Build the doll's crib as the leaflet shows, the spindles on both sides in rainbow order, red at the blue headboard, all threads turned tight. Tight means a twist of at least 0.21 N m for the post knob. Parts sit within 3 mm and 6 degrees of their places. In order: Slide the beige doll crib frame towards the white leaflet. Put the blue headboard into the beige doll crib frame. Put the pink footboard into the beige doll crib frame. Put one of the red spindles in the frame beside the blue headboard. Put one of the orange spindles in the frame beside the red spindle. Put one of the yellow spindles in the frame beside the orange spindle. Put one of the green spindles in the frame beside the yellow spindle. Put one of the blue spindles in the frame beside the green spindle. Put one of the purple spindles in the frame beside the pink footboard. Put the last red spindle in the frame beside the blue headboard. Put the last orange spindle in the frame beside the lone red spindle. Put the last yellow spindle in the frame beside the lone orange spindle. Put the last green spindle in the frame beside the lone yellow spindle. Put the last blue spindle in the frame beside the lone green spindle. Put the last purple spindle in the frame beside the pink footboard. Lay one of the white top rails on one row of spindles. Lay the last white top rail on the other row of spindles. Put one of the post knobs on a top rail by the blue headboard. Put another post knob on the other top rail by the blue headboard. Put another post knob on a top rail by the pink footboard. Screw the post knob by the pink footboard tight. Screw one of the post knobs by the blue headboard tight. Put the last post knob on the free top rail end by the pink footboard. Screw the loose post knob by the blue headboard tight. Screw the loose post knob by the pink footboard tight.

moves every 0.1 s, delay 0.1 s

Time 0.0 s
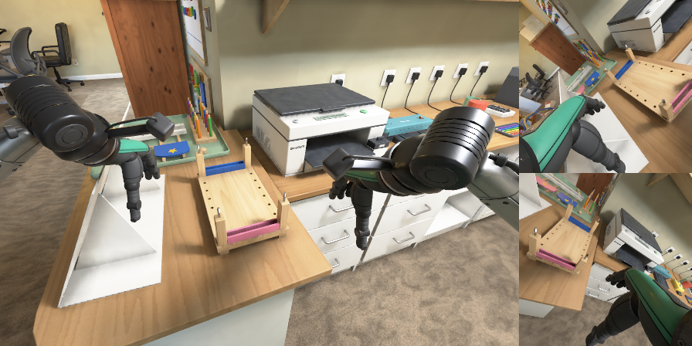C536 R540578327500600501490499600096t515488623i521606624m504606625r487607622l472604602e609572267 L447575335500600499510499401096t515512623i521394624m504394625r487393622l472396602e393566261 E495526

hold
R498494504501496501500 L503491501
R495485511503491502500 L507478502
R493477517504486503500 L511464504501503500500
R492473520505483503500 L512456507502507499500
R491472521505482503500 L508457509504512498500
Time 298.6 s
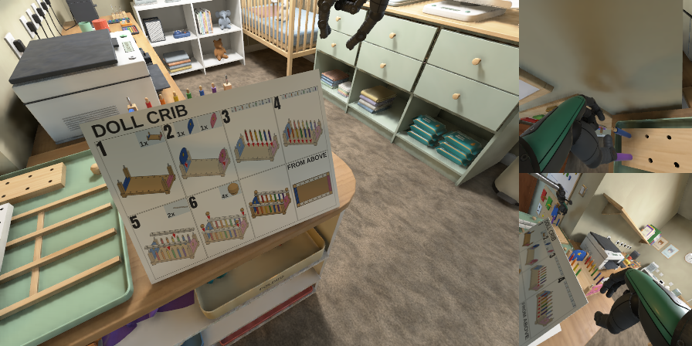C545 R534534367474595514415470543034t515522624i524571625m506571625r490540566l479539560e588522276 L301582335500600499584499445016t517475607i517431608m506457574r490460566l478461559e376532257 E511534

L498509500
hold
L500501500
hold
hold
L501508501
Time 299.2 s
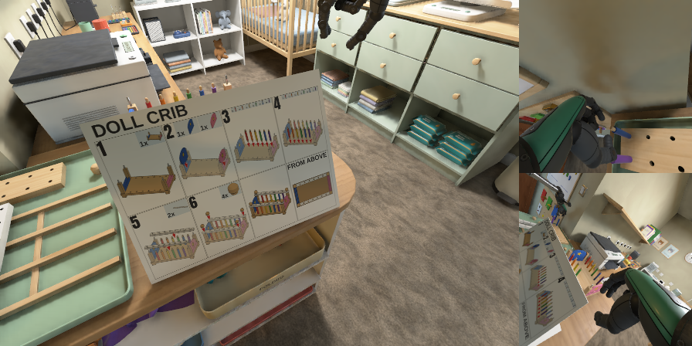C545 R534534367474595514415470543034t515522624i524571625m506571625r490540566l479539560e588522276 L301583336500600500584500446016t517475607i517431608m506457574r490460566l478461559e376532257 E511534

L502516502
L501520502
L500518502
L500513501
L500509500
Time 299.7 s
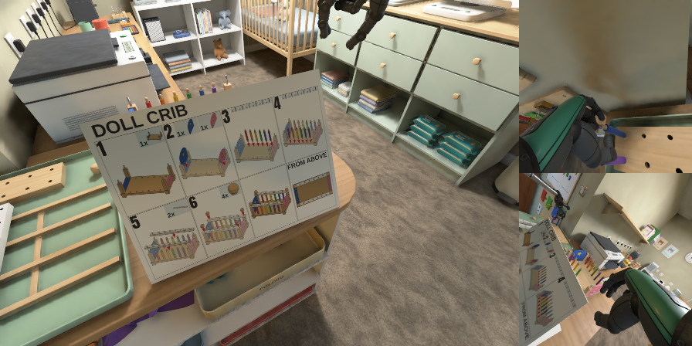C545 R534534367474595514415470543034t515522624i524571625m506571625r490540566l479539560e588522276 L301592336500600500584500446016t517475607i517431608m506457574r490460566l478461559e377532259 E511534

hold
hold
L500500500
hold
hold
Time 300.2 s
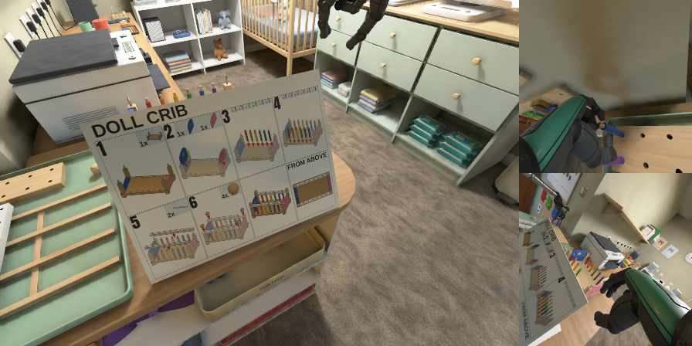C545 R534534367474595514415470543034t515522624i524571625m506571625r490540566l479539560e588522276 L301594336500600500584500446016t517475607i517431608m506457574r490460566l478461559e377532259 E511534

hold
Lt500495500i500505500
hold
Li501505500
Li501505500
Lt501499500i501505500
Lt500498500i500505500
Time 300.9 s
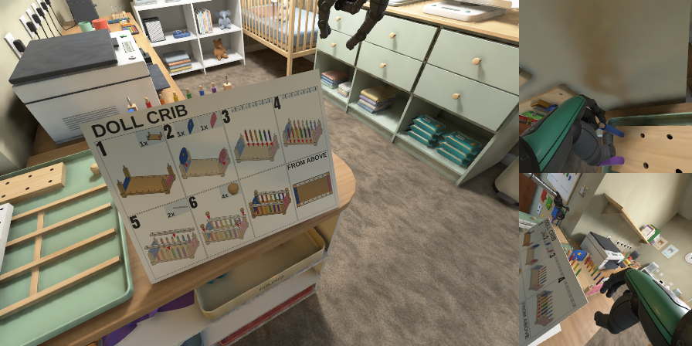C545 R534534367474595514415470543034t515522624i524571625m506571625r490540566l479539560e588522276 L301594336500600500584500446007t517470607i518439608m506457574r490460566l478461559e377532259 E511534

Lt500497500i500505500
Lt500496500i500505500
Lt500500499i500501499
Lt501498498i501503498m500500499r500500499
Lt501496497i501505496m500500497r500500497l501500497
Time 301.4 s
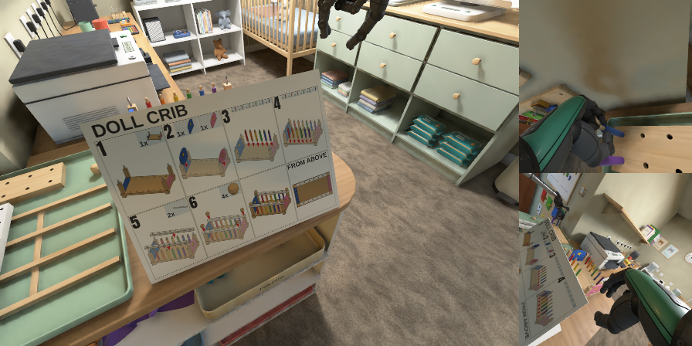C545 R534534367474595514415470543034t515522624i524571625m506571625r490540566l479539560e588522276 L301593336500600500584500446004t517468606i518443608m506457574r490460566l478461559e377532259 E511534

Lt501495498i501505497
Lt500495498i501506497m500500497r500500497
Lm500500497r500500497l501500498
Lm500500497l500500498
Li501507497m500500497r500500497l500500498
